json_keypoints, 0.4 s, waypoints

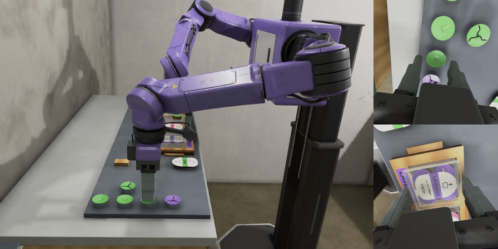R 440 137 65, 0 0 -100, 100 -4 0, 84. L 506 451 56, 0 0 -100, -4 -100 0, 45. Base. Camera 494 1081 454, -10 -93 -36, -100 9 4
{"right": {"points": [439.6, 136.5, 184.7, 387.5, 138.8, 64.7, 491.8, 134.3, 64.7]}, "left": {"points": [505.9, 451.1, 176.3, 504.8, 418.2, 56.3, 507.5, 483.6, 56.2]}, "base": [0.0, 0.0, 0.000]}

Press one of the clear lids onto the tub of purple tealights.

{"right": {"points": [440.8, 135.5, 184.5, 392.9, 137.7, 64.5, 488.8, 133.5, 64.5]}, "left": {"points": [506.1, 449.4, 176.7, 505.0, 416.6, 56.7, 507.6, 482.0, 56.6]}}
